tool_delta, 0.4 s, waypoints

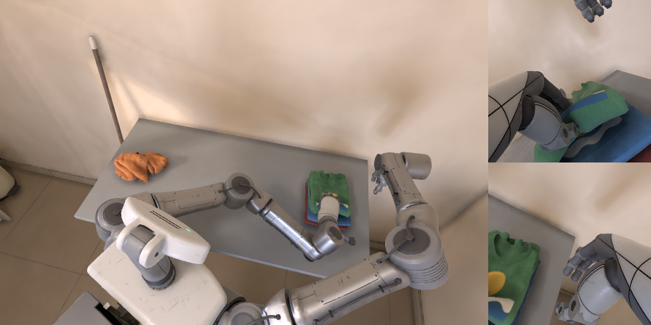R 492 901 608, -16 98 -12, 35 17 92, 43, tips 14 21 134, 25 80 135, 7 80 135, -11 80 132. L 346 1033 594, 12 85 52, -19 53 -83, 3, tips 18 -45 131, 25 -65 135, 7 -65 135, -11 -61 132. Base. Camera 1104, 1 79 62, 100 -1 0

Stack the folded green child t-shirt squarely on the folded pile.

R500500500500500500499t500500500i500500500m500500500r500499500 L502511493512500500497t503473487i498519492m499512495r500501499 B500500500
